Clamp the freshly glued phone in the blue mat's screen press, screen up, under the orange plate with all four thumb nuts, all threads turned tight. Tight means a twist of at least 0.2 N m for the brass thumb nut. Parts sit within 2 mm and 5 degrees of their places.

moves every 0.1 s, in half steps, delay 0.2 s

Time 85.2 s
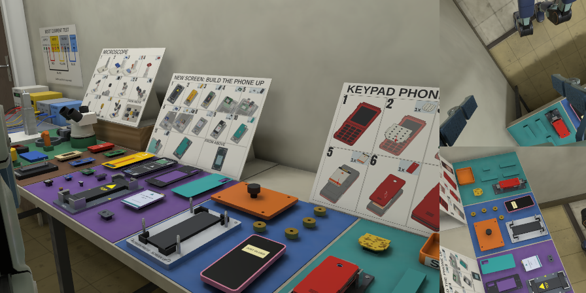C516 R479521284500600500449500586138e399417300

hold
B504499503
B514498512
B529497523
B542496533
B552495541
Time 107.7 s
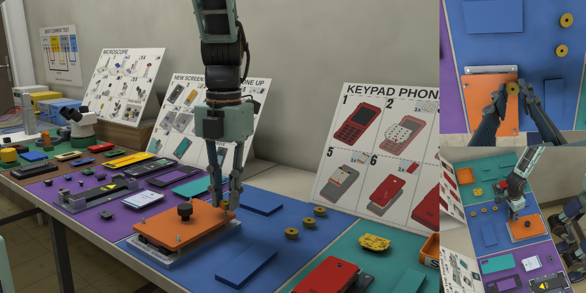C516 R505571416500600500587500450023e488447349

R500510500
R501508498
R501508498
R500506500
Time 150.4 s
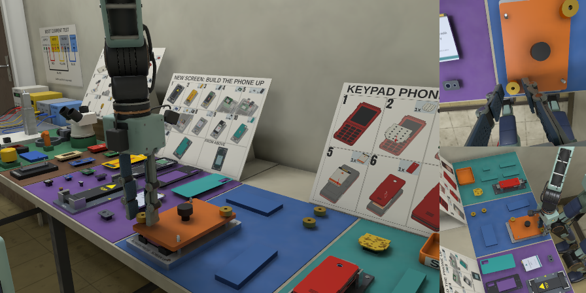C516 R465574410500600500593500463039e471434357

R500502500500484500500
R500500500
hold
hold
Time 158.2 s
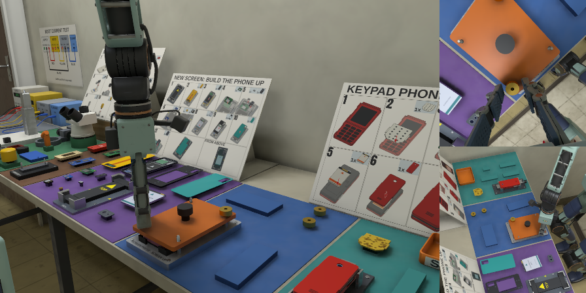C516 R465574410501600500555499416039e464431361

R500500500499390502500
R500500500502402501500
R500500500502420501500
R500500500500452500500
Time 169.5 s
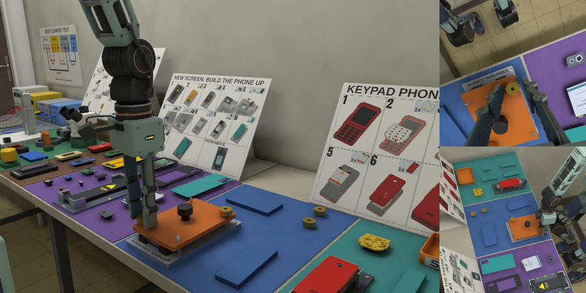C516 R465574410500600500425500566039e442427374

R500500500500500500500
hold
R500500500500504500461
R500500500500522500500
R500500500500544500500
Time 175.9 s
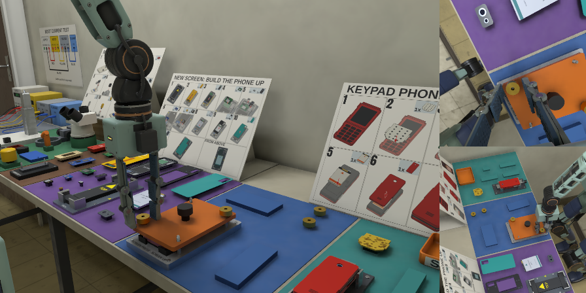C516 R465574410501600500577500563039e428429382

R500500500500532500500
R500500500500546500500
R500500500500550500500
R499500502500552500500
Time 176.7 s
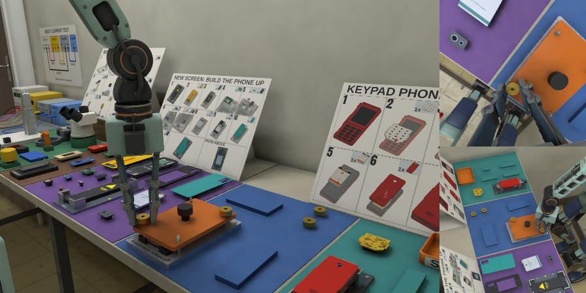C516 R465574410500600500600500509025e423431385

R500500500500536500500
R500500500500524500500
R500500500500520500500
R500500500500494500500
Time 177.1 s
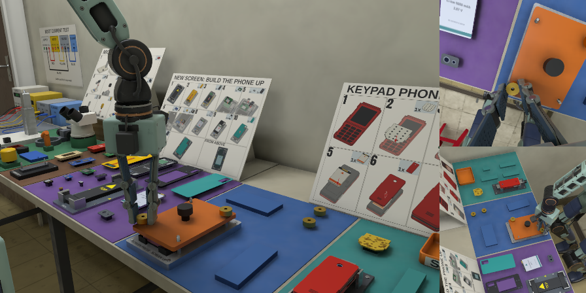C516 R465574410500600500598500481023e421432386

hold
hold
hold
hold
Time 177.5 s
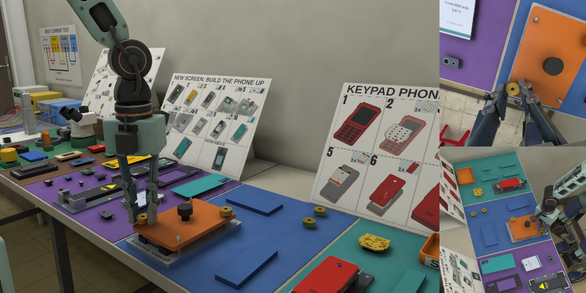C516 R465574410500600500598500483023e421432386

R500500500500506500500
R500500500500514500500
hold
R500500500500508500500
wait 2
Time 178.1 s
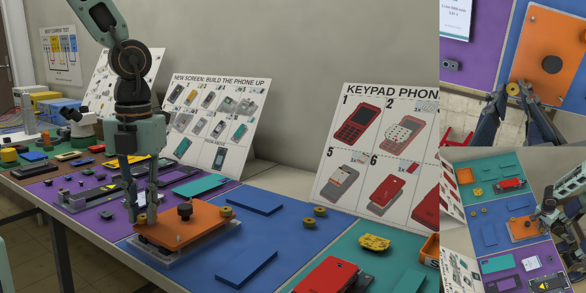C516 R465574410500600500597500477023e421432387

R500500500500502500516
hold
hold
hold
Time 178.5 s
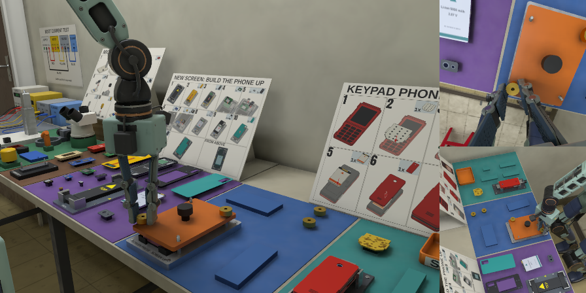C516 R465574410500600500597500477025e421432387

hold
hold
R500484500
R503468499
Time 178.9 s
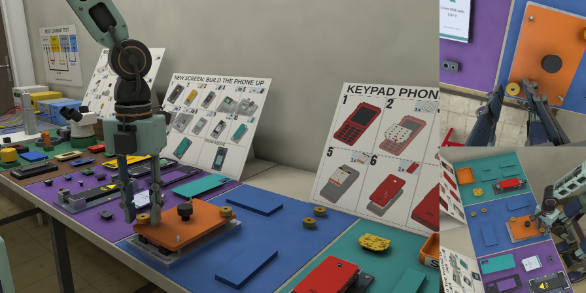C516 R465574410500600500597500476039e421432387

R516460501500492500500
R536462505500480500500
R567474508500456500500
R591488510500430500505
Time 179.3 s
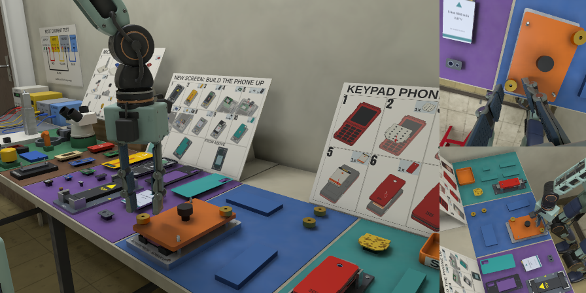C516 R469567411500600501598500483039e420429382

R599498510500414500500
R597500512500404500500
R593502510500398500500
R589502509502396501500
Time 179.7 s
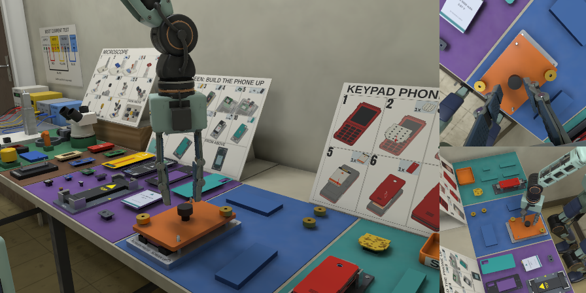C516 R492565413500600500586500550044e435432384

R587504510503396499500
R583506509503398499500
R582510511503398499500
R585512510502398501500
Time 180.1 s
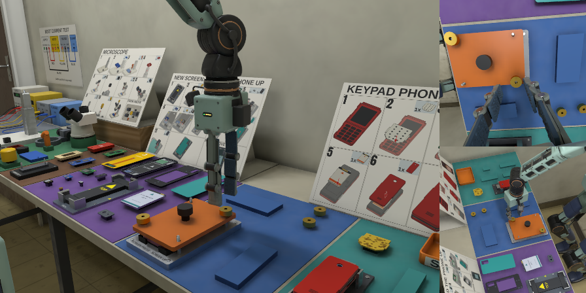C516 R510566415499600500526500597044e451437384

R587518509501400498500
R591522510503402499500
R597526512503404499500
R598528510503416499500
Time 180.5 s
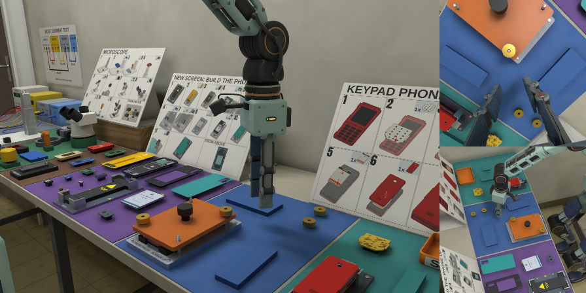C516 R530570418499600500453500588044e468446382

R583532509501444498500
R567532508501468498500
R534522506
R512508502503496499500
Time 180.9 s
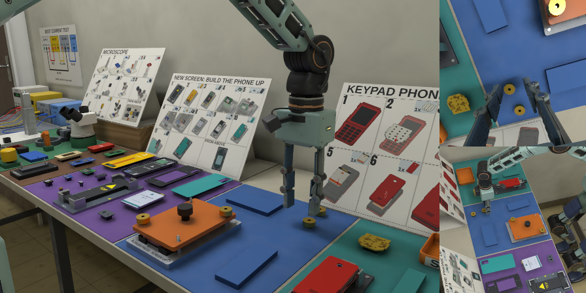C516 R546577419499600499424500565044e482459381

R500500500
hold
R500502500
R500514500
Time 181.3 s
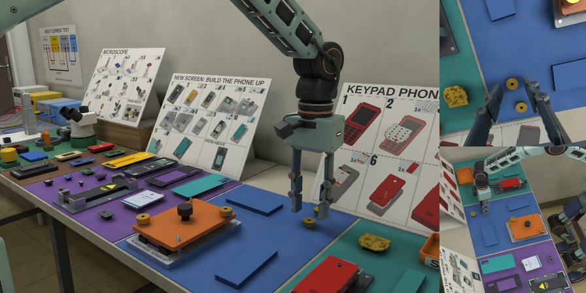C516 R547577419500600500424500565044e483460380

R501526498
R501528498
R500522500
R500514500
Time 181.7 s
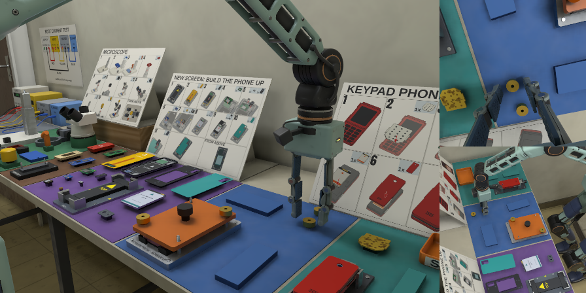C516 R547582419500600500424500565044e484463381

hold
hold
R500498500500500500460
R500500500500500500460
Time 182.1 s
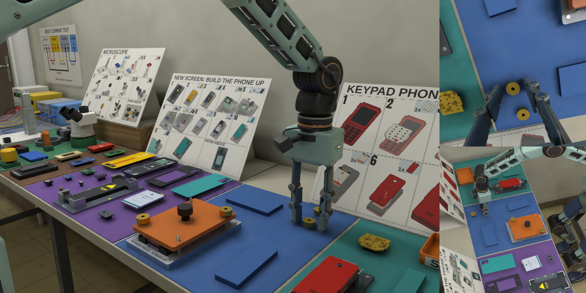C516 R547583419500600500424500565044e485464381

R500500500500500500460
R500500500498500499467
hold
hold
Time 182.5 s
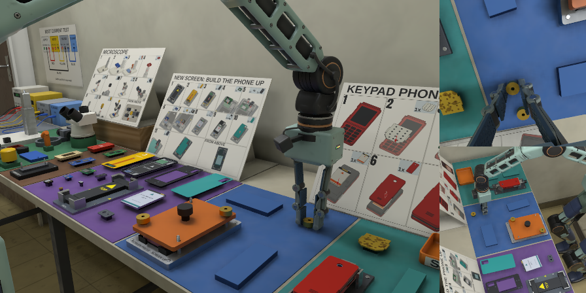C516 R547583419500600500424500565024e484464382

hold
hold
R498484499
R492468498502498501500
R474462490502480501500
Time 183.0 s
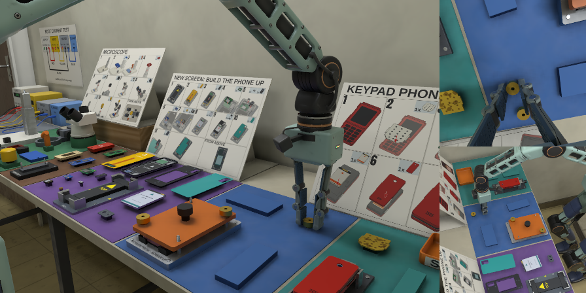C516 R546581419500600500424500565024e484463381

R452466481500458500500
R437472474498430499500
R429474472499408502500
R433478473499396502500
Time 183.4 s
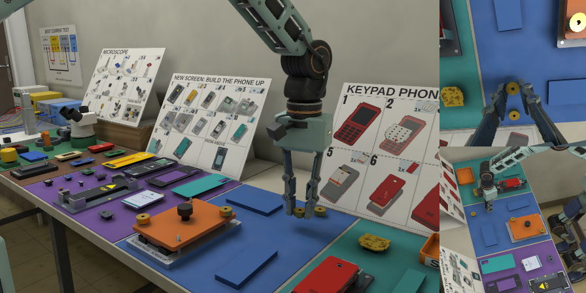C516 R536574415501600500405501530024e479451376

R439480475499394502500
R443482476499396502500
R445482476499394502500
R448484478499394502500
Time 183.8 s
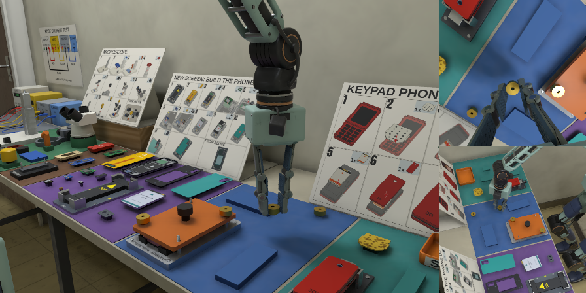C516 R524571410500600500407500463024e475441366

R448486479499396502500
R446488479500396500500
R446492479500396500500e483476467
R443498476499394502500
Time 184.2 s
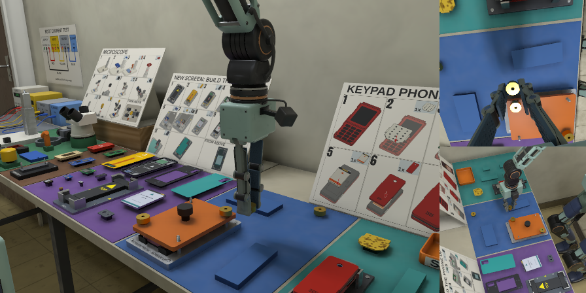C516 R512567405501600500461500408024e472435357

R443500476499394502500
R439502475499396502500
R433504473499396502500
R427504471500402500500
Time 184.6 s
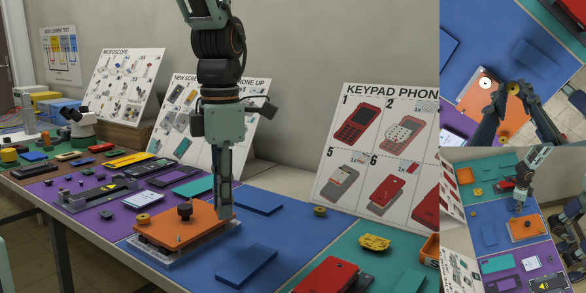C516 R500567400500600500538500407024e470431350

R428506469500416500500
R445512476499448502500e501496477
R464518487499478502500e512506487
R485512493e509506497
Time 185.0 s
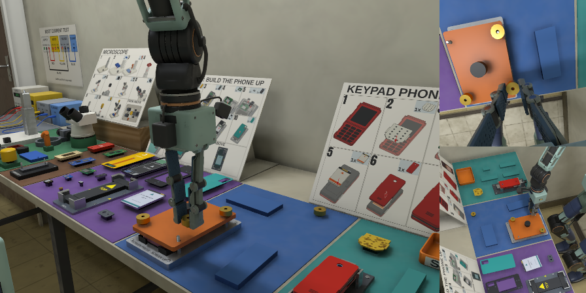C516 R485569394501600500584499446024e467428345

R494504498499500502500e502502501
hold
hold
hold
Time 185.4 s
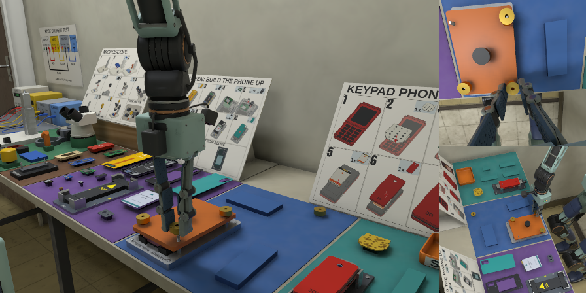C516 R483571393500600500585500447024e468429344

R502502501
R502504501
R500508500
R500508500
R500508500
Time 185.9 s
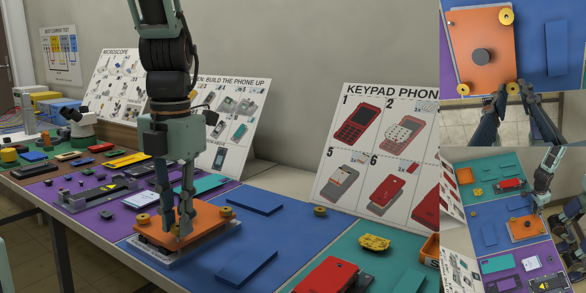C516 R483571393500600500584500446024e469430345

R500508500
R500508500
hold
hold
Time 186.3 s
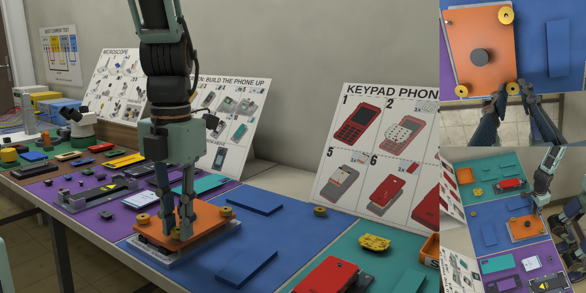C516 R483573393500600500584500446024e470430346

R500500500500520500500
R500500500500546500500
R500500500500576500500
R500500500501598498500
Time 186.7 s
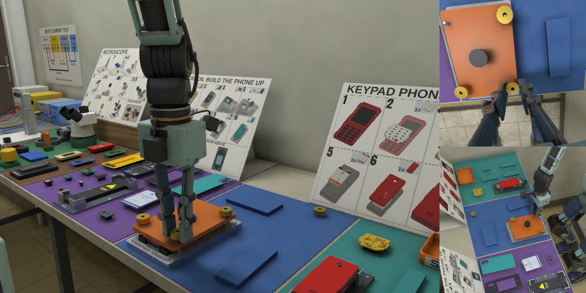C516 R483573393500600500575500433024e469430347

R500500500501608498500
R500500500500612500500
R500500500500612500500
R500500500500610500500
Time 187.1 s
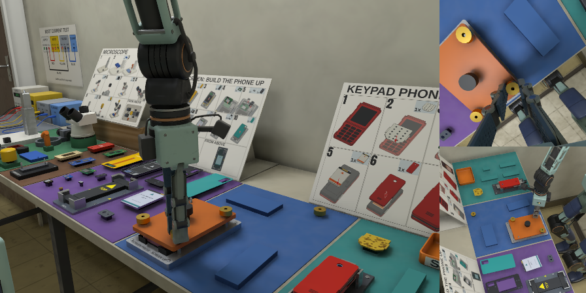C516 R483573393500600500506500400023e463428352

R500500500500610500500
R500500500500610500500
R500500500500612500500
R500500500500612500500
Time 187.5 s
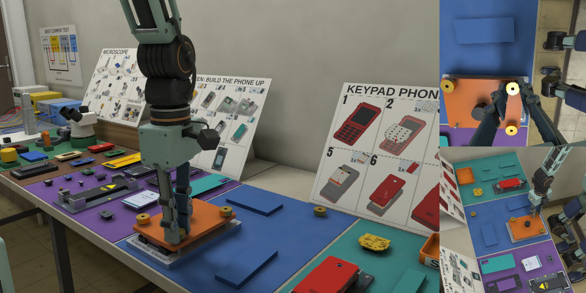C516 R483573393500600501438501421023e458427357

R500500500500612500500
R500500500499612502500
R500500500499612502500
R500500500500610500500
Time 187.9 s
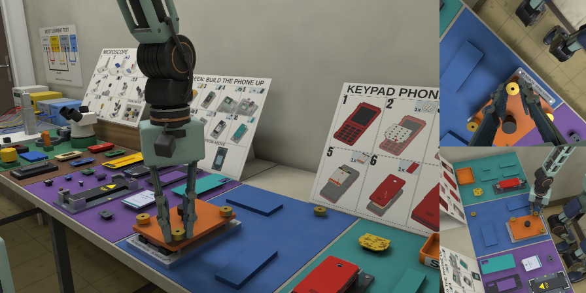C516 R484573393500600500400500494023e454426362

R500500500499610502500
R500500500499612502500
R500500500499610502500
R500500500500610500500
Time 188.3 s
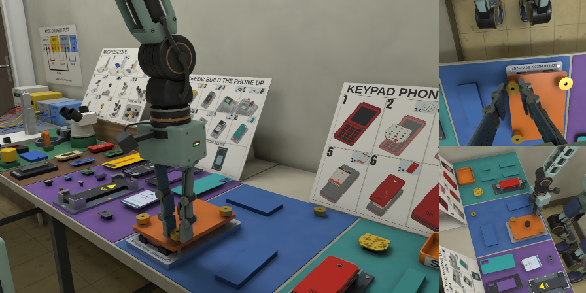C516 R484573393500600500429500570023e449426367

R500500500500612500500
R500500500500610500500e473506531
R500500500500610500500
R500500500498612499500
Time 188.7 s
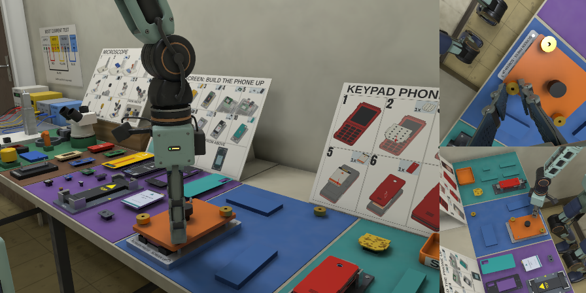C516 R484573393500600501504499600023e444427372

R500500500497612501500
R500500500499612502500
R500500500497612501500
R500500500497610501500
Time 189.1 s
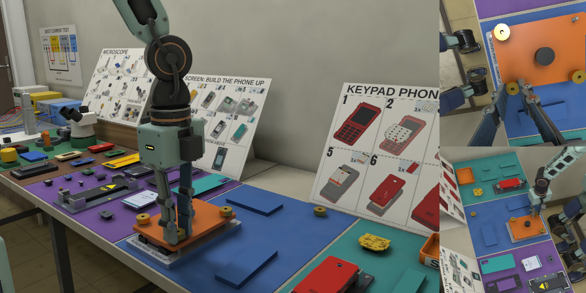C516 R484573393500600501577500564023e439429378

R500500500498610499500
R500500500498612499500
R500500500497612501500
R500500500497608501500
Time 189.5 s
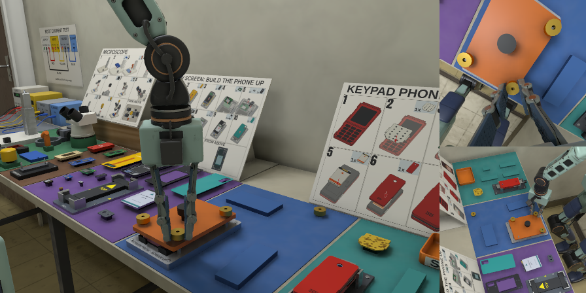C516 R484573393500600500597500475023e433432385

R500500500498598499500
R500500500498582499500
R500500500500546500500
R500500500498516499500
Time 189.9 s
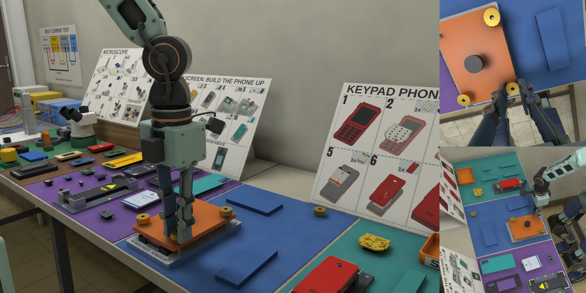C516 R484573393500600500557500418023e427436391

hold
hold
R500500500503478499516
R500500500503452499500
